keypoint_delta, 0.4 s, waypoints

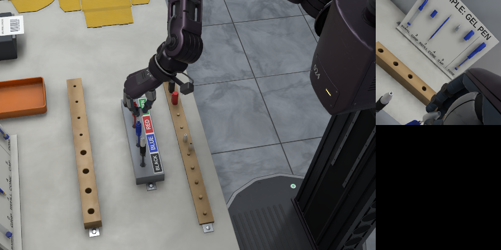R -52 970 773, 0 100 0, -98 0 -22, 5, tips 13 29 104, 20 47 105, 6 45 106, -8 34 52, -18 34 46. Base. Camera 1146, 5 80 60, 100 -6 0

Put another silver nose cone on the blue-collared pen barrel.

R496503501494501499503501501t500505499i499498499m500498499r500499501l500500500 B500500500
